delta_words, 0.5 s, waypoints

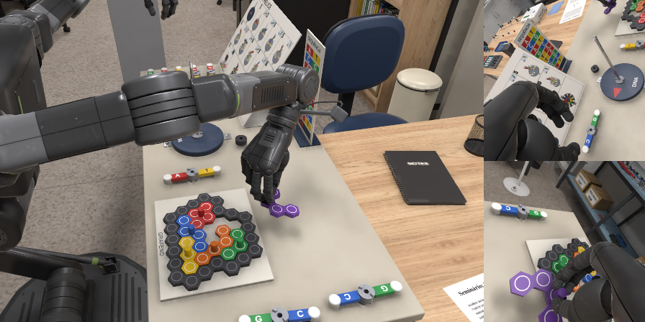R 56 553 568, -1 100 -8, -56 -7 -83, 8, tips 14 34 125, 24 57 126, 6 58 125, -10 41 64, -21 40 58. L -222 364 1067, 0 100 0, -87 0 49, 27, tips 15 -26 124, 24 -68 125, 6 -68 125, -10 -40 66, -22 -39 59. Base. Camera 647, 0 64 77, 100 0 0

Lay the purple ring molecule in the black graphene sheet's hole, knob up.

R left 49 up 4 near 2 tipnear 2 cw 38 tipright 3 close 4t501503499i500498500m500499500r500500500l500500500 L up 1 near 1 tipaway 0 open 1t500501500i500500500m500499500r500500500l501500499 B500500500
